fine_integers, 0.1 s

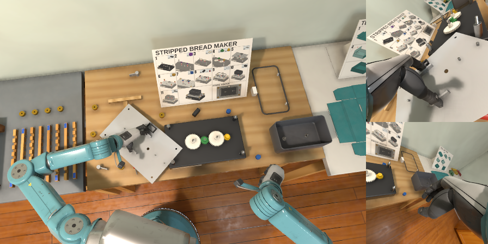R 418 -321 263, 0 0 -100, 87 -49 0, 26, tips 15 26 125, 24 67 126, 7 67 126. L 481 193 56, 6 -13 -99, -89 44 -11, 95, tips 15 7 124, 21 -104 125, 4 -103 125. Base. Camera 247 -74 1195, 31 8 -95, 25 -97 0
41780,-32057,26321,-27070,-15936,49,2615,1460,2594,12472,2420,6701,12557,650,6717,12554,48098,19250,5565,16462,-26510,2195,9539,1465,688,12449,2074,-10400,12464,367,-10301,12544,0,0,0

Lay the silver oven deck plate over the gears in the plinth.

41804,-32057,26320,-27071,-15936,53,2620,1474,2654,12473,2418,6705,12555,648,6677,12551,48101,19248,5568,16459,-26509,2190,8114,1511,-1105,12580,2068,-9227,12738,365,-9803,12561,4,-16,0
